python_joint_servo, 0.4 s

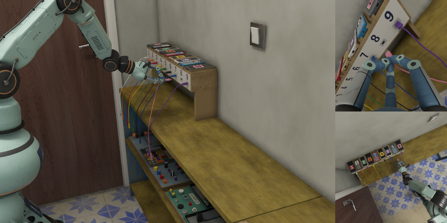R joints -26 41 101 -129 42 -38, 655 196 951, 88 -12 -46, -47 -9 -88, 0, tips 0 -4 146, 8 3 147, -7 2 147. Torso joints 277. Base. Camera 1 -1342 1460, 37 85 -37, 91 -42 -5
arm.servo_j([-0.455, 0.715, 1.769, -2.248, 0.728, -0.667])
arm.gripper.move(0.000)
arm.move_thumb(0.000, -0.004, 0.146)
arm.move_index(0.008, 0.003, 0.147)
arm.move_middle(-0.007, 0.002, 0.147)
torso.move(0.277)
base.move(0.000, 0.000, 0.000)

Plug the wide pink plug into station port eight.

arm.servo_j([-0.426, 0.769, 1.671, -2.247, 0.686, -0.699])
arm.move_thumb(0.000, 0.000, 0.144)
arm.move_index(-0.001, -0.001, 0.142)
arm.move_middle(0.002, -0.001, 0.143)
